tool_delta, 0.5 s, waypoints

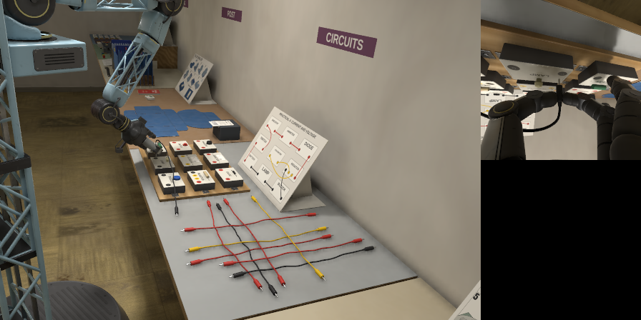R -294 626 1521, 59 67 46, -59 -4 81, 6, tips 0 -18 156, 30 93 177, 0 11 160, -30 93 177. Base. Camera 712, 3 39 92, 100 -8 0

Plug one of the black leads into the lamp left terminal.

R507505502499499501494t500506497i500501500m500490495r500502499
